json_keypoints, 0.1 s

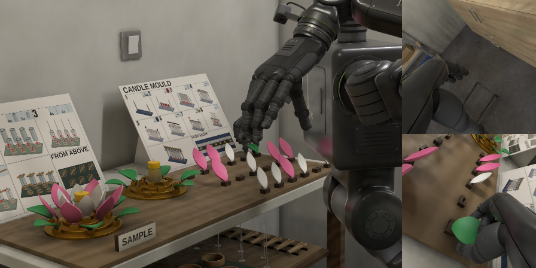R 108 -713 31, 5 8 -100, 70 71 9, 16, tips 15 24 124, 15 67 125, 7 44 72, -10 40 64, -21 39 58. L 242 422 317, 0 0 -100, -87 -50 0, 96, tips 15 12 123, 21 -106 124, 4 -106 125, -13 -107 122, -28 -104 102. Base. Camera 436 1410 504, -8 -98 -19, -100 8 -3
{"right": {"points": [102.4, -723.0, 150.6, 95.5, -726.0, 29.5, 120.5, -700.6, 32.7], "thumb": [15.0, 24.5, 124.2], "index": [15.2, 66.7, 124.8], "middle": [6.6, 43.7, 72.0], "ring": [-9.9, 40.2, 64.2], "little": [-21.3, 39.1, 57.9]}, "left": {"points": [241.9, 421.9, 437.1, 191.8, 393.4, 316.9, 292.4, 451.1, 317.2], "thumb": [15.1, 12.0, 123.1], "index": [21.1, -105.7, 124.2], "middle": [4.0, -106.2, 125.3], "ring": [-12.5, -106.9, 121.5], "little": [-28.1, -104.4, 102.2]}, "base": [0.0, 0.0, 0.000]}

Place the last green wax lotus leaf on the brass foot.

{"right": {"points": [102.0, -723.1, 153.4, 100.7, -720.5, 33.0, 114.6, -706.3, 34.8], "thumb": [15.0, 31.9, 122.4], "index": [15.9, 60.1, 123.5], "middle": [6.6, 43.7, 69.0], "ring": [-9.9, 40.2, 61.2], "little": [-20.3, 40.1, 54.9]}, "left": {"points": [241.7, 422.1, 437.1, 191.6, 393.4, 316.9, 292.2, 451.1, 317.2]}}
